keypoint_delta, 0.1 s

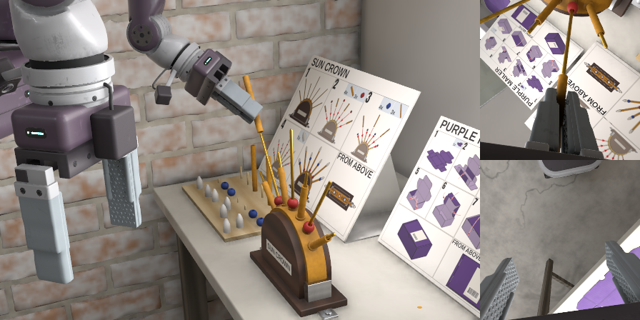R -138 243 503, 0 100 0, 38 0 92, 94. L 4 304 1095, 76 62 -21, -27 59 76, 10. Base. Camera 1317, -2 34 94, 100 5 0

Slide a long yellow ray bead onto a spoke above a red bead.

R500500500 L502507495501498496499504503 B500500500
